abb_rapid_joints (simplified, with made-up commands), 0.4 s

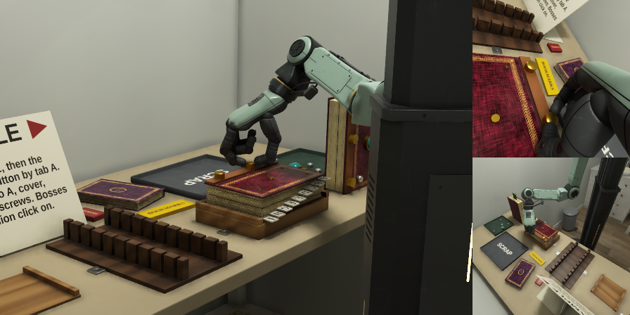R joints -24 3 100 34 -90 -66, 418 284 90, 0 -1 -100, -8 100 -1, 5, tips 22 38 128, 24 73 129, 8 52 86, -13 49 76. Torso joints 764. Base. Camera -1185 340 535, 97 -2 -26, -1 -100 1
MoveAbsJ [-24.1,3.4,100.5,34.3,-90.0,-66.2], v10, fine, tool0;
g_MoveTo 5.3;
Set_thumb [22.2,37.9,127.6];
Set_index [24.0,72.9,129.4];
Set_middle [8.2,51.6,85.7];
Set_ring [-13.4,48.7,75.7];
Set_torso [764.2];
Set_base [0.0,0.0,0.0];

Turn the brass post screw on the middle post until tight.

MoveAbsJ [-28.8,-5.1,109.6,20.2,-73.5,-34.0], v150, fine, tool0;
g_MoveTo 0.0;
Set_thumb [23.2,44.4,125.7];
Set_index [25.0,65.9,126.8];
Set_middle [8.3,52.0,79.0];
Set_ring [-13.3,49.3,70.9];
Set_base [0.3,0.0,0.0];
